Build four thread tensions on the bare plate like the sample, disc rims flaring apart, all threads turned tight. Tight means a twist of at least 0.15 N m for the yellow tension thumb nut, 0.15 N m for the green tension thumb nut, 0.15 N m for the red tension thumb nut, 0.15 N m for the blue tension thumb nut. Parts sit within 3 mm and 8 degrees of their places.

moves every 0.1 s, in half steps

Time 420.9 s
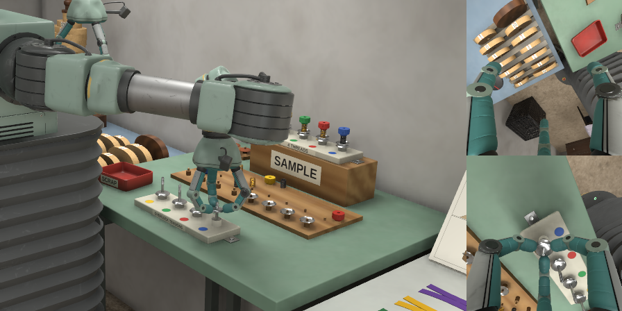C517 R497629569502599489405506532023t500479632i518508632m485509632e512563507 L415575675500600500566500425142t500582647i571459647m429459647e351527702

R499502494
R499502496
hold
R498502500
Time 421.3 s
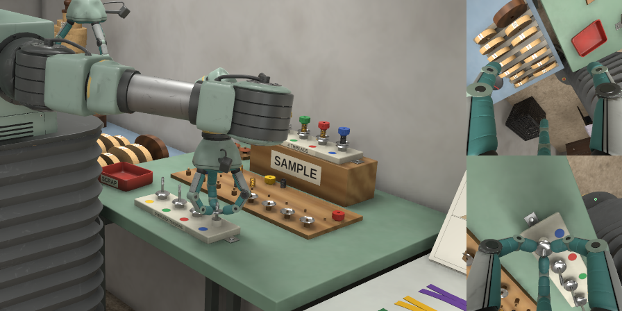C517 R497630568502599489405506532023t500479632i517509632m484509632e512563507 L415575675500600500566500425142t500582647i571459647m429459647e350527702

hold
hold
hold
R498508500514500503500
R498516498524500504500
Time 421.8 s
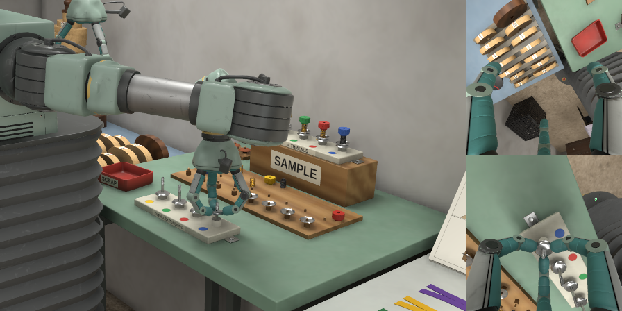C517 R497630568502599490405505532023t500479632i517509632m484509632e511564506 L415575675500600500566500425142t500582647i571459647m429459647e350527702

R498520498524500504500
R498516498
hold
R500504500
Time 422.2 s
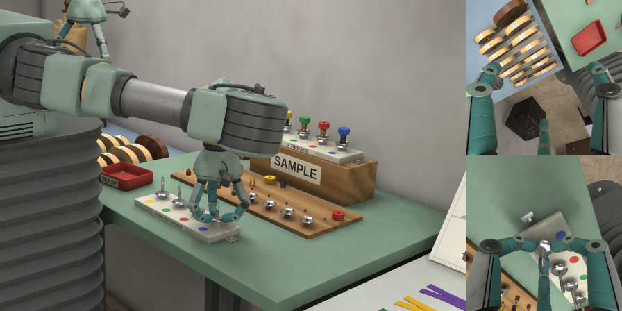C517 R497634568500600500405500532023t500479632i517509632m484509632e509566500 L415575675500600500566500425142t500582647i571459647m429459647e350527702

hold
hold
hold
R498496500i497498499m502499499
R498494500t500501500i499499500m501500500
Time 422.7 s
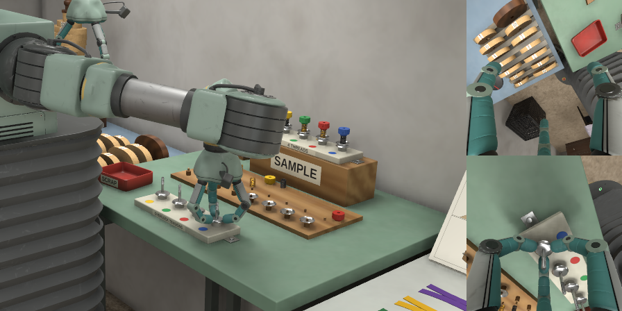C517 R497634568500600500405500532023t500479632i517509632m484509632e509566500 L415575675500600500566500425142t500582647i571459647m429459647e350527702

R498492500t500499500i501500500m499500500
R498488500t500497500i502501500m498501500
R498474500t500496500i503502500m497502500
R498458500t500495500i505503500m494504500e502478498
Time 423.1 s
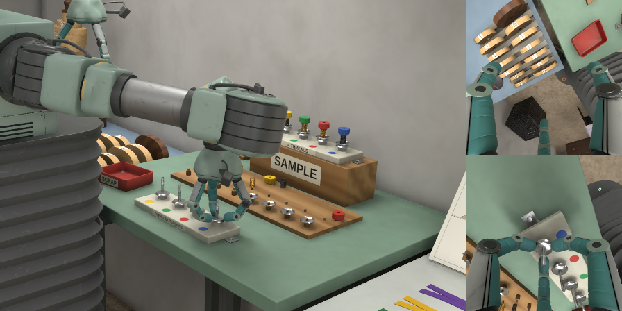C517 R497632568500600500405500532028t500476632i519510632m482510632e509565500 L415575675500600500566500425142t500582647i571459647m429459647e350527702

R498442500t500494500i506504500m492505500e502472498
R499436504e505468507
R516446535500498500500
R534460569500496500500i502501500
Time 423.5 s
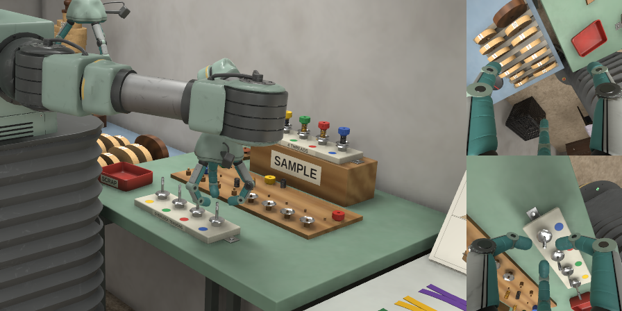C517 R498623570500600500405500532042t500471632i525514632m475514632e509561500 L414575675500600500566500425142t500582647i571459647m429459647e350527702

R549476599500494500500i501501500
R554490614500492500500
R556502618500492500500
R556512616500492500500
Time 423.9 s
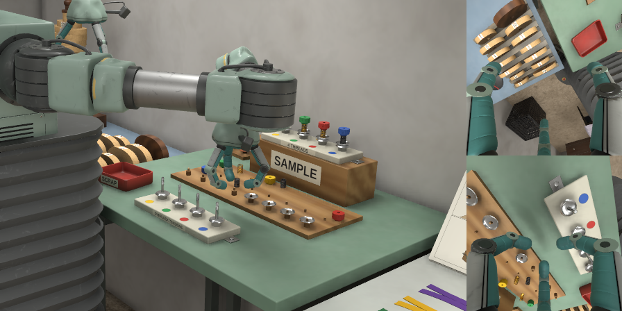C517 R506621587499600500404499528043t500470632i525515632m474514633e514560517 L415575676500600500566500425142t500582647i571459647m429459647e350527702

R553528609500492498500
R549542599502494498500
R534542567502496498500
R518534534
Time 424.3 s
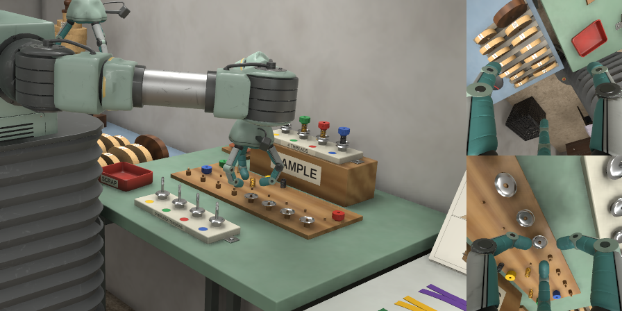C517 R514627604499600500403499525043t500470632i525515632m474514633e516563533 L415575676500600500566500425142t500582647i571459647m429459647e350527702

R506518511
hold
hold
hold
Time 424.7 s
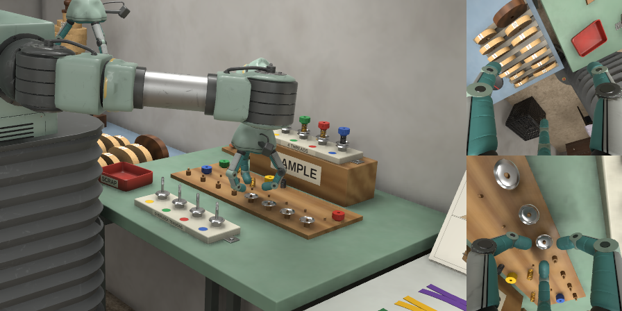C517 R515630605500600500403500524043t500470632i525515632m474514633e516564535 L414575675500600500566500425142t500582647i571459647m429459647e350527702

hold
R498510498
R499520496
R499526496
R498524498
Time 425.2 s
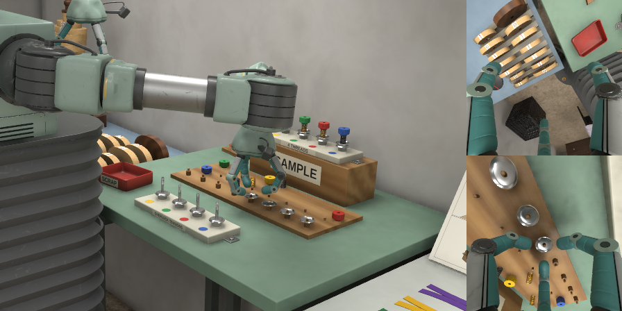C517 R515632605500600500403500524043t500470632i525515632m474514633e516566535 L414575676500600500566500425142t500582647i571459647m429459647e350527702

R498516498
hold
hold
hold
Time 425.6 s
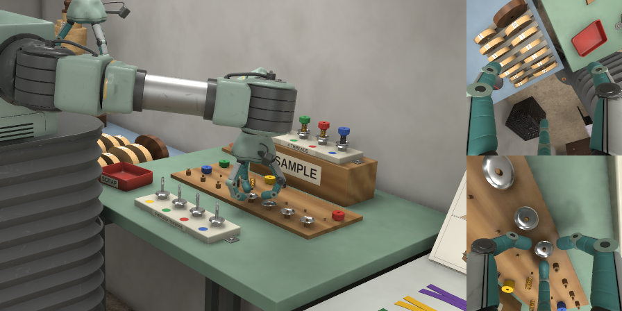C517 R515635605500600500403500524043t500470632i525515632m474514633e516567535 L414575675500600500566500425142t500582647i571459647m429459647e350527702

hold
Rt500506500i496498500m504498500
hold
Rt500505500i496498500m504498500
R498498500t500503500i496498500m504498500
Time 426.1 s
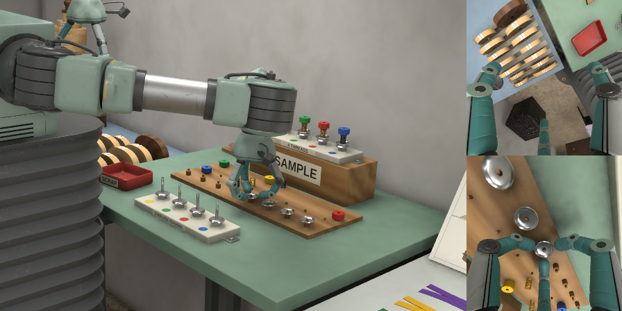C517 R515635605500600500403500524033t500476632i522513632m478512633e516567535 L415575675500600500566500425142t500582647i571459647m429459647e350527702

Rt500502500i496498500m504498500
Rt500503500i496497500m504498500
Rt500503500i496497500m504498500
Rt500503500i496497500m504498500
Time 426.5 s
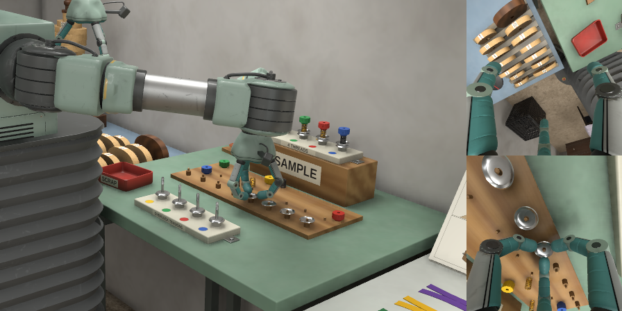C517 R515635605500600501403500524026t500479633i518510633m482510633e516567535 L414575675500600500566500425142t500582647i571459647m429459647e350527702

Rt500499499i499499499m501499499
Rt500502498i495498497m504497497
R498496498
R498488498t500504498i495498497m505497497
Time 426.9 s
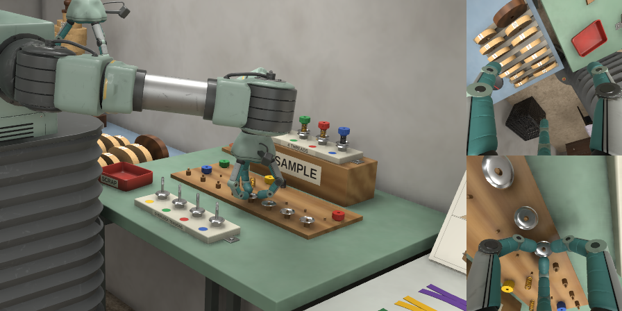C517 R515634605500600500403500524024t500479632i517510632m483509632e516567535 L415575676500600500566500425142t500582647i571459647m429459647e350527702

R498476498500498500500i495497497m506497497
R498462500t500505498i494496497m507497497
R486446499500500500500
R460428497498502500500m507497496
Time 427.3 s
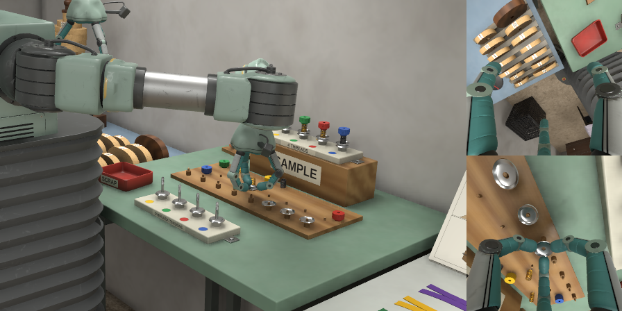C517 R514628605500600500403500524024t500479632i517510633m483509633e516564534 L415575675500600500566500425142t500582647i571459647m429459647e350527702

R430426495498504500500
R401436494500506500500i494496496
R383454493500506500500
R374470491500506500500
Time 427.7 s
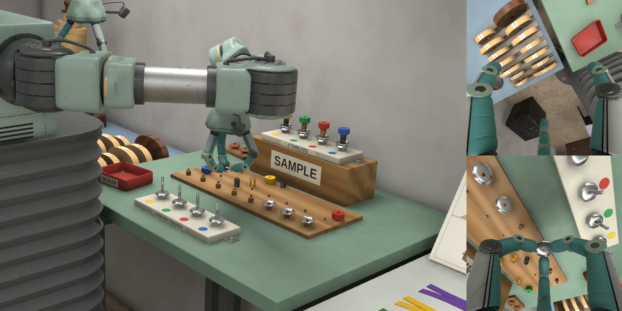C517 R501619604500600500404500526024t500479632i517510633m483509633e516560535 L414575675500600500566500425142t500582647i571459647m429459647e350527702

R372482491500506500500t500505497i493495495m508496495
R369492492500506502500t500506497i492495495
R371504493500506502500i492494494m509495494e495516562
R373516493500506502500
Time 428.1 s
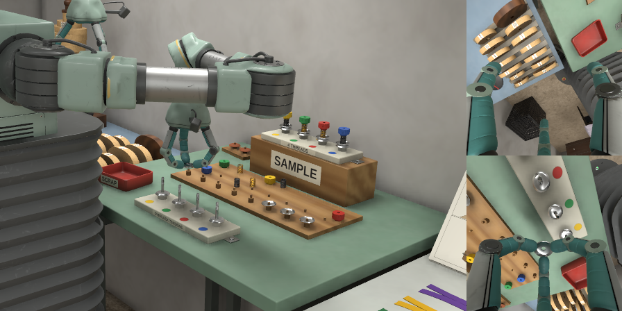C517 R478618603500600500405500530024t500479632i517510632m483509633e516561543 L414575676500600500566500425142t500582647i571459647m429459647e350527702

R396524491
R434526492
R470520495500502500500
hold
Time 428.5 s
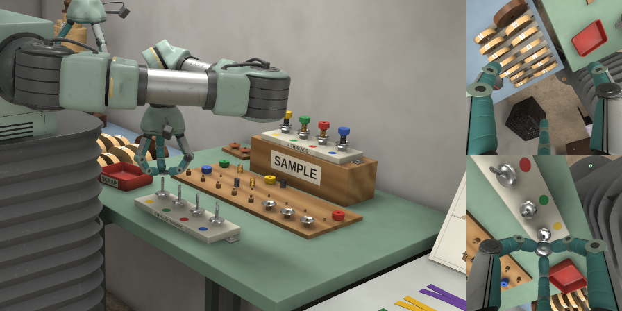C517 R467622602500600500405500532024t500479633i517509632m483509633e514565551 L414575676500600500566500425142t500582647i571459647m429459647e350527702

hold
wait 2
R498500500
R498502498
R498508498
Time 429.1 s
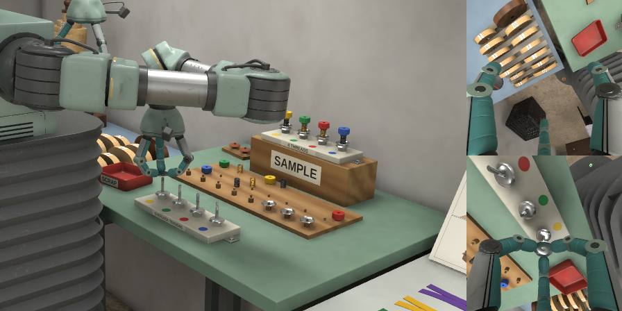C517 R467623602500600500405500532024t500479633i517509632m483509633e514566551 L414575676500600500566500425142t500582647i571459647m429459647e350527702

R498512498
hold
hold
hold
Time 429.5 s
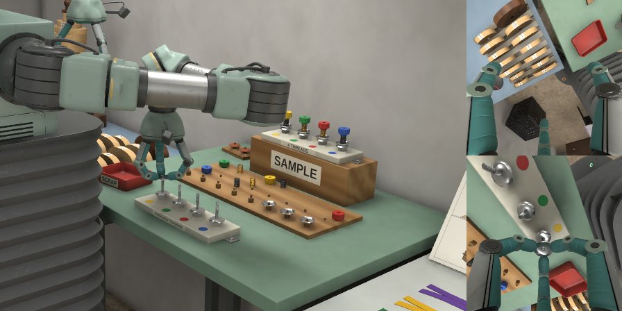C517 R467625602500600500405500532024t500479633i517509632m483509633e514567551 L414575676500600500566500425142t500582647i571459647m429459647e350527702

hold
R500508502486500497500i493494495
R499518506476500496500
R497518506476500496500
R497514504
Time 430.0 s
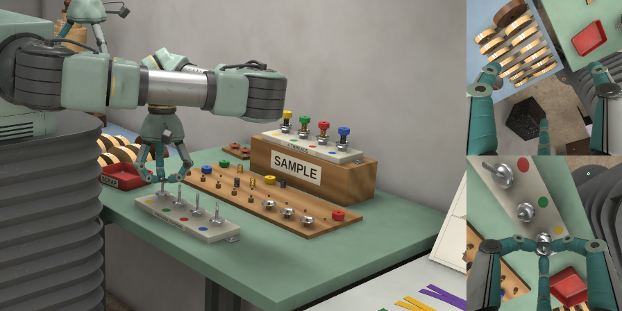C517 R467627602502600490405505532024t500478633i517509632m483509632e513567556 L414575675500600500566500425142t500582647i571459647m429459647e350527702

R498506498t500507496
R499504494i491495495
hold
R499504496
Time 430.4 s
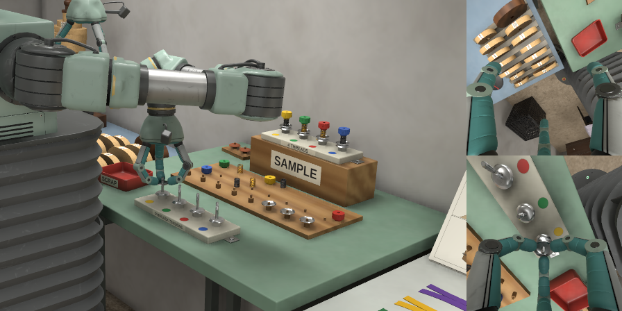C517 R467628602503599488405506532024t500478633i517509632m483509632e513567558 L414575676500600500566500425142t500582647i571459647m429459647e350527702

hold
R500504498
hold
hold
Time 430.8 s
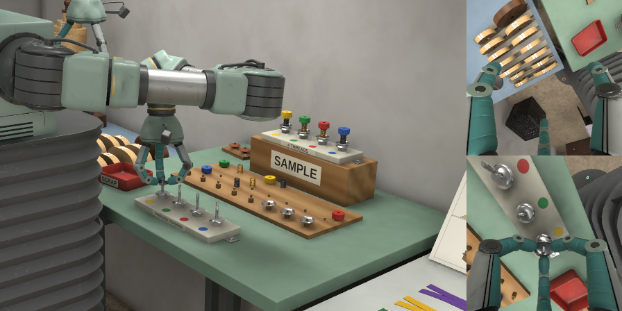C517 R467628602503599488405506532024t500478632i517509632m483509632e513567558 L414575676500600500566500425142t500582647i571459647m429459647e350527702

R498498498
R496494497
R496494499
R496494501
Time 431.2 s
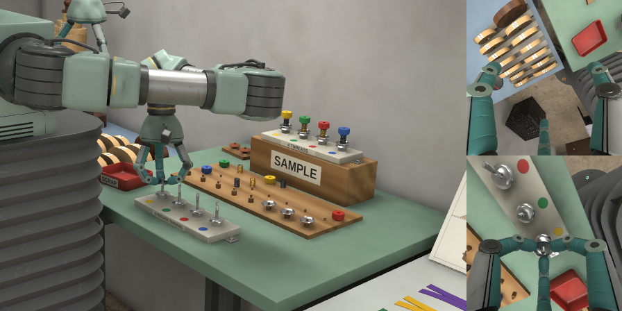C517 R467628602502599488405506532024t500478633i517509633m483509632e513567558 L415575676500600500566500425142t500582647i571459647m429459647e350527702

R496498501
R496500499
R498502498
R499502494
R499504494
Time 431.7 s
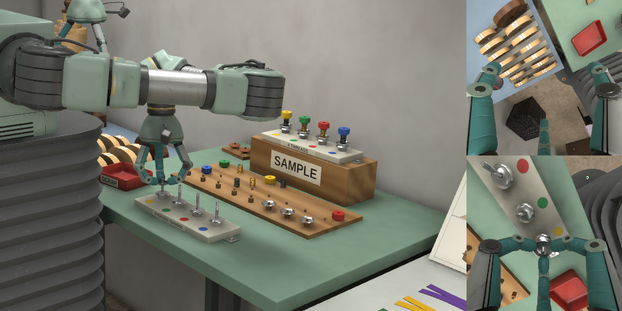C517 R467628602502599488405506532024t500478633i517508633m483509632e513567558 L414575675500600500566500425142t500582647i571459647m429459647e350527702

R499506496
hold
hold
R498498498
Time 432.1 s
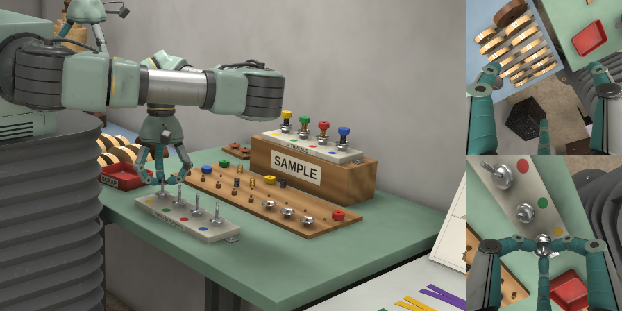C517 R467628602503599488405506532024t500478632i517509633m483509632e513567558 L414575676500600500566500425142t500582647i571459647m429459647e350527702

R500494498
R500494500
R500494502
R500498502
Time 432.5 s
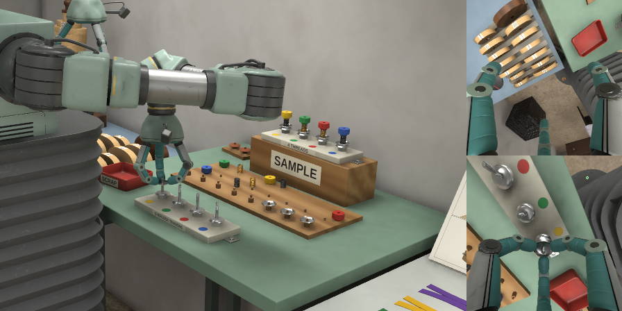C517 R467627602502599488405506532024t500478633i517508633m483509632e513567558 L414575676500600500566500425142t500582647i571459647m429459647e350527702

R500502502t500508495m508495495
R500502498
R501502494
R499504496
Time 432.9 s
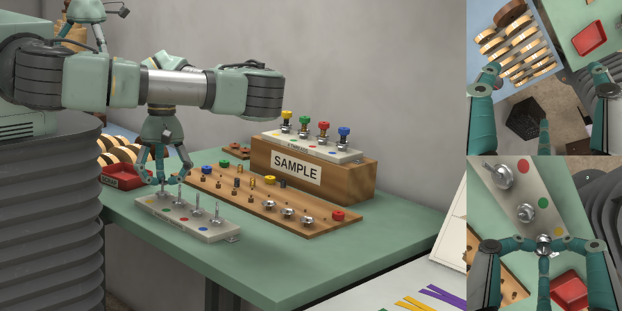C517 R467628602502599488405506532024t500478632i517509633m483509632e513567557 L414575675500600500566500425142t500582647i571459647m429459647e350527702

hold
R498502498
hold
hold
hold
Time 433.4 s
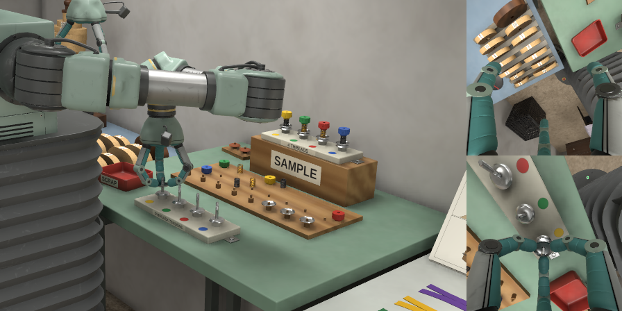C517 R467629602502599488405506532024t500478632i517509633m483509632e513567557 L414575676500600500566500425142t500582647i571459647m429459647e350527702

hold
R500500498
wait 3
R499506496514500503500
R499514494524500504500
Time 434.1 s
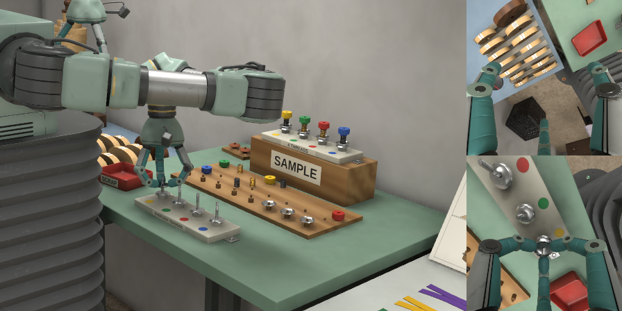C517 R467629602502599490405505532024t500478632i517509633m483509632e513568556 L414575676500600500566500425142t500582647i571459647m429459647e350527702

R499516494524500504500
R501514496i492493494m508495496
R500508498
hold
